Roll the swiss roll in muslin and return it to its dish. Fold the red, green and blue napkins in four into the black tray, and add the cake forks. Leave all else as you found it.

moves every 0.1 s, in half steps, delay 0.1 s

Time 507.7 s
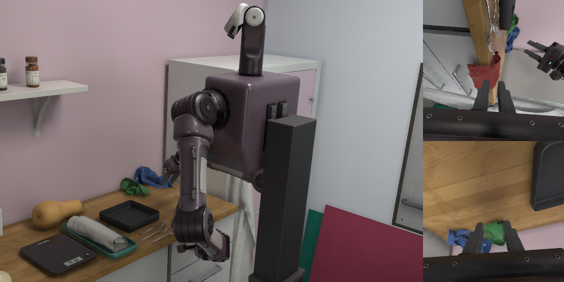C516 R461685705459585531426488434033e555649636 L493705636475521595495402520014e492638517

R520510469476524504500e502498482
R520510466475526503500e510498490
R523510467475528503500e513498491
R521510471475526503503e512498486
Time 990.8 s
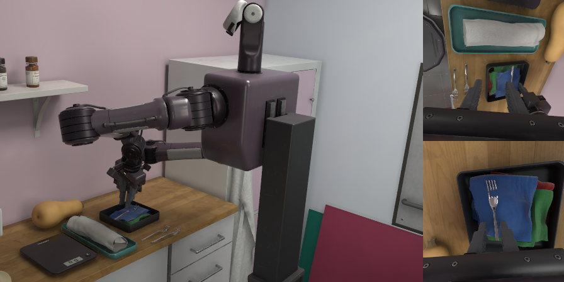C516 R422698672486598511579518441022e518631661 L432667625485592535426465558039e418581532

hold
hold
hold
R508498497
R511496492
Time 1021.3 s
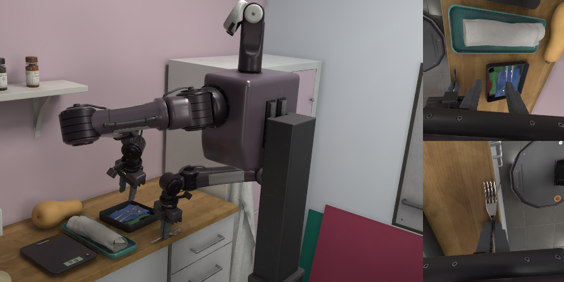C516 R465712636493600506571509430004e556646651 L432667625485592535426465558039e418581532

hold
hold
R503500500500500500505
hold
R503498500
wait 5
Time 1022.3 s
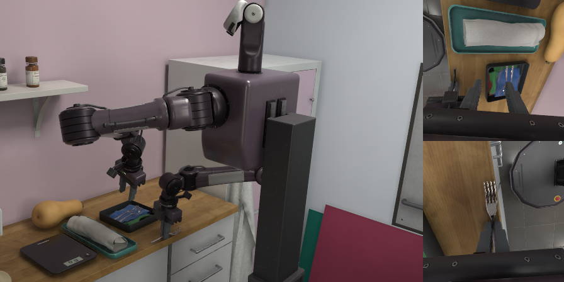C516 R465712636493600506571509430005e556646651 L432667625485592535426465558039e418581532

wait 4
R503496500
R503494500
R503492500
R503490500
R502488499
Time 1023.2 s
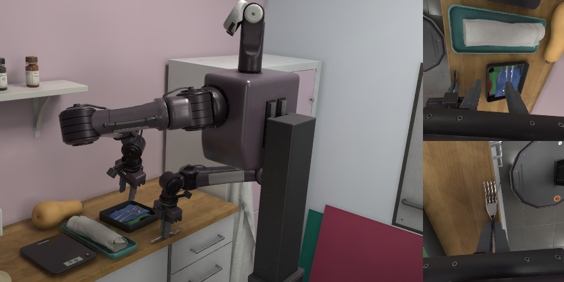C516 R465710636493600506571509430005e556646651 L432667625485592535426465558039e418581532

R502486499
R503486500
R503486500
R503486500
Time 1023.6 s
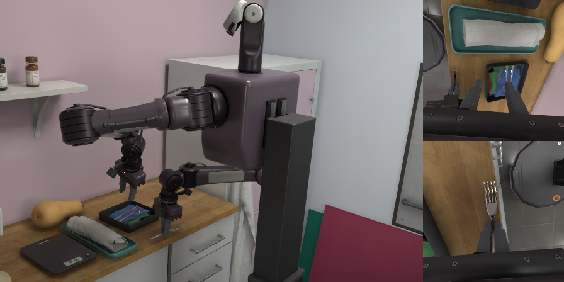C516 R465708636493600506571509430005e556647650 L432667625485592535426465558039e418581532

R503486500
R503484500
R501482502501498502500
R500480503502498503500
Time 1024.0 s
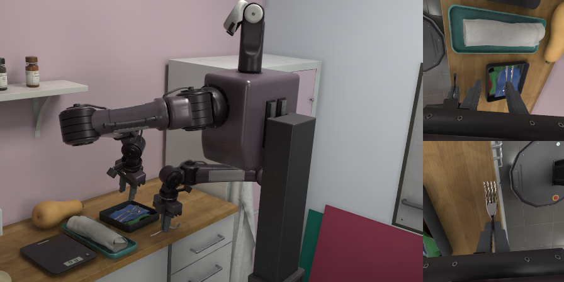C516 R465704636492600506572510431005e557647649 L432667625485592535426465558039e418581532

R499480506503500505500
R497480507503500505500
R498480504503498505500
R497480502
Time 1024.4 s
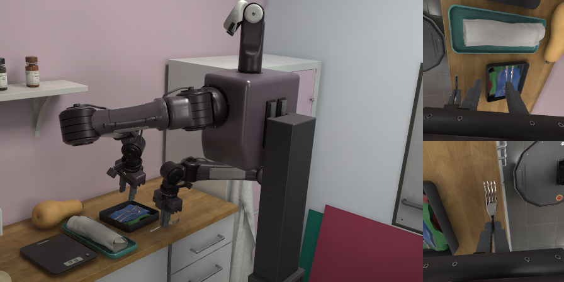C516 R464700637489599509572514432005e557647650 L432667625485592535426465558039e418581532

R500486503502500503500
R501490502
R501494502501500502500
R501496502
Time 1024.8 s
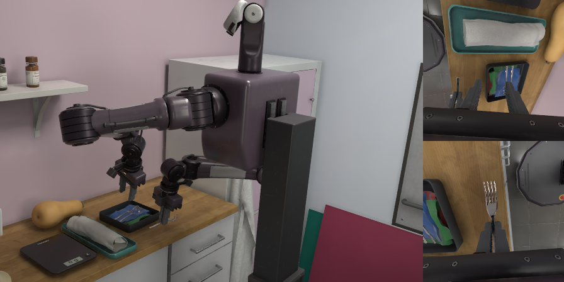C516 R463698638487599510572516432005e557647651 L432667625485592535426465558039e418581532

hold
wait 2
R501500502
R498498504500498500500
R494498509
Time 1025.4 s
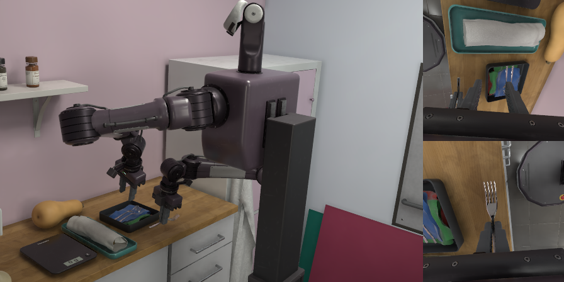C516 R463698638487599510572516432005e557647651 L432667625485592535426465558039e418581532

R489498512500498500500
R484498516
R481498521502498499500
R477498523502496499500
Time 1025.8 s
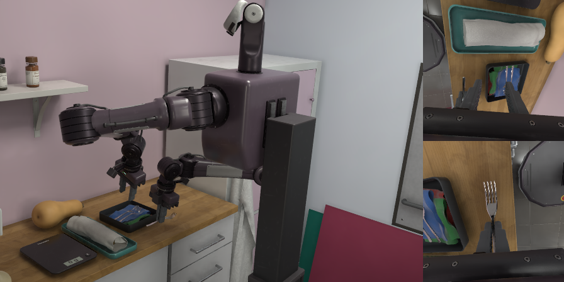C516 R459698641488599510573516433005e554646651 L432667625485592535426465558039e418581532

R476498524500496500500
R474496526500496500500
R472496527499496498500
R471496528499496498500
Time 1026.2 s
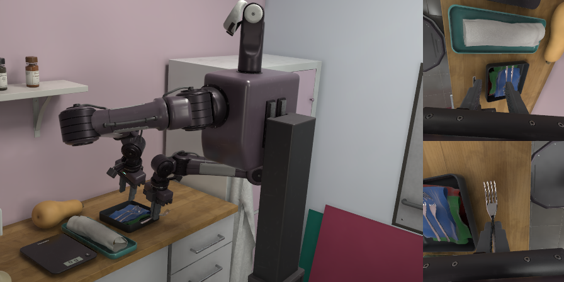C516 R452697648489599509575515436005e547645650 L432667625485592535426465558039e418581532

R470498531500496500500
R470498531500496500500
R470496531500496500500
R471496528500496500500
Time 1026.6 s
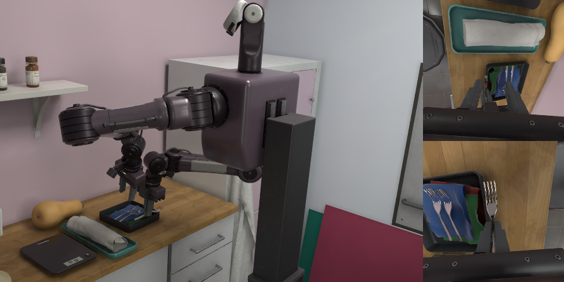C516 R446697653489599508577514438005e541644651 L432667625485592535426465558039e418581532

R473498528500496500500
R474496526500496500500
R476496524
R479498522500498500500
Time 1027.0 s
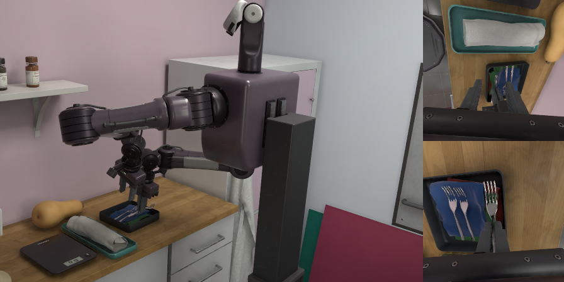C516 R439697659489599508579513440005e534641653 L432667625485592535426465558039e418581532

R483498517500498500500
R488496514500498500500
R489498512
R492500510
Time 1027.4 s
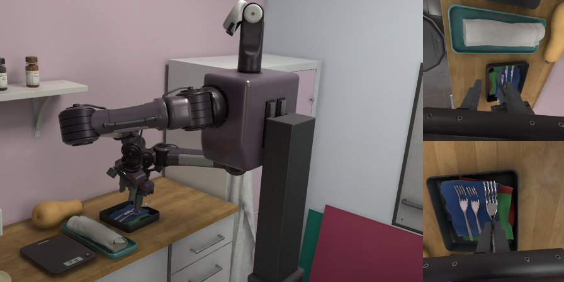C516 R434697663490599508580513441005e528639656 L432667625485592535426465558039e418581532

R496502508
R496508505
R496512505
R496512505
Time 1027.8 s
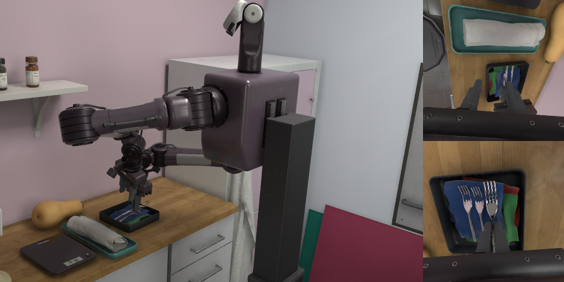C516 R433698665490599508580513441005e527638657 L432667625485592535426465558039e418581532

R498512504
R500512503
R501510502
R503508500
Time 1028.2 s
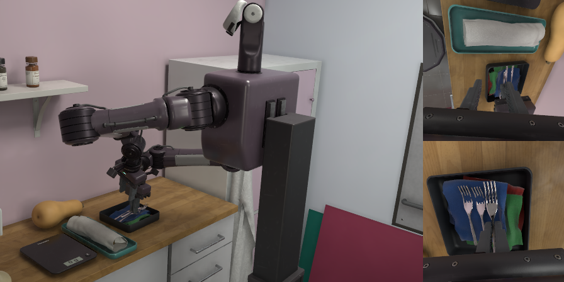C516 R432702665490599508580513441005e526637658 L432667625485592535426465558039e418581532

R503506500
R503506500
R504506499
R504506499
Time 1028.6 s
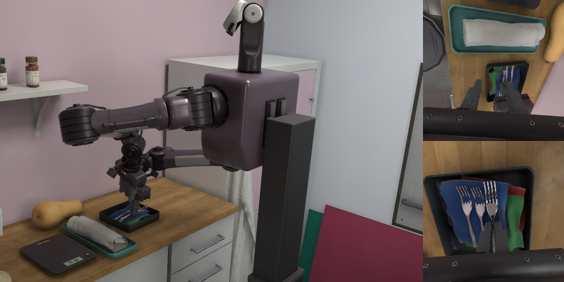C516 R431704665490599508580513441005e525636658 L432667625485592535426465558039e418581532

R504506499
R503504500
R503504500
hold
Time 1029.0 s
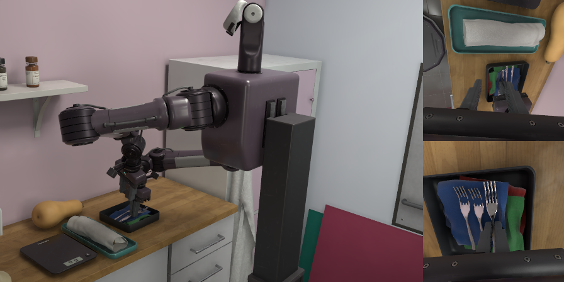C516 R432705665490599508580513441005e525636659 L432667625485592535426465558039e418581532

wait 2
R504500499
R503502500
R503504500
R502504499
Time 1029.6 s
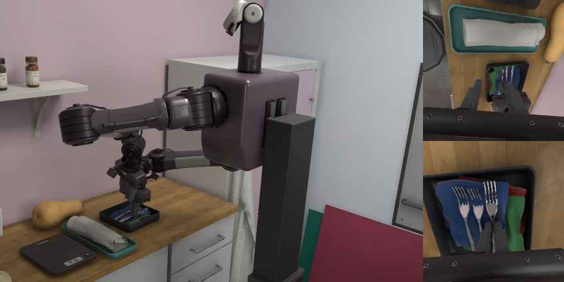C516 R432706665490599508580513441005e525636659 L432667625485592535426465558039e418581532

hold
R503500500500500500510
R503500500500500500505
hold
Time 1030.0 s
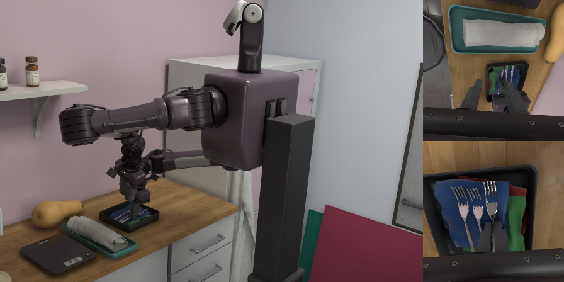C516 R432707665490599508580513441005e525636659 L432667625485592535426465558039e418581532

R504498499
hold
hold
R503498500500500500506
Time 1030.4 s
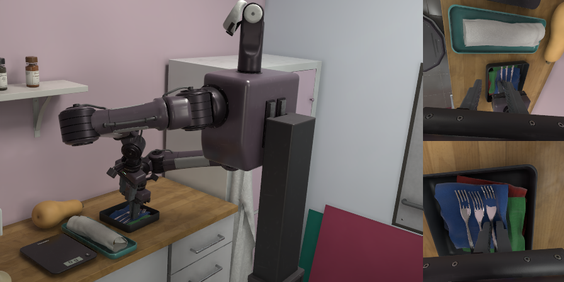C516 R432707665490599508580513441009e525636659 L432667625485592535426465558039e418581532

hold
hold
hold
hold
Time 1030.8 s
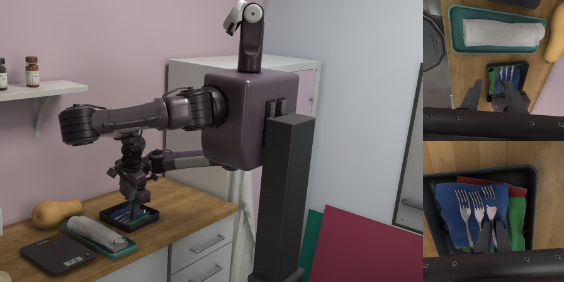C516 R432707665490599508580513441012e525636659 L432667625485592535426465558039e418581532

hold
hold
hold
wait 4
R504496499
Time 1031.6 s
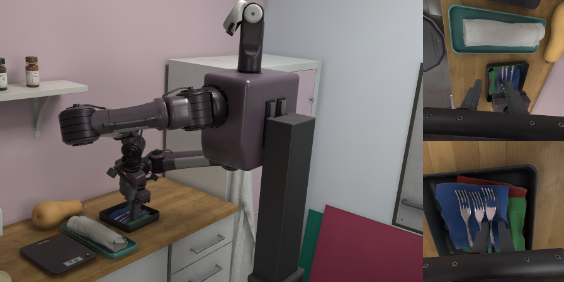C516 R431707665490599508580513441015e525636659 L432667625485592535426465558039e418581532

hold
R503496500
R503494500
R503490500
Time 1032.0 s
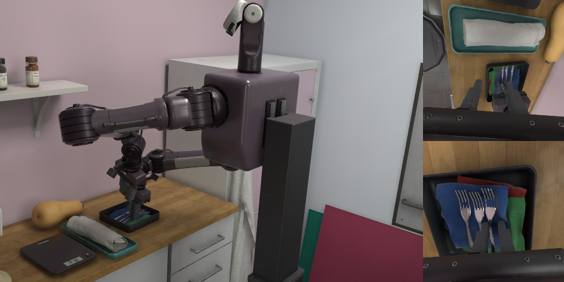C516 R432706665490599508580513441015e525636659 L432667625485592535426465558039e418581532

R504486499
R506482498
R506480498
R504478499
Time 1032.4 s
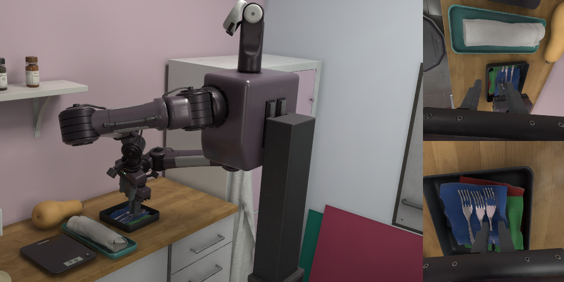C516 R432703665490599508580513441015e526636658 L432667625485592535426465558039e418581532

R504476499
R506474498
R508476497
R508480497500500500505 L503498500500500500503
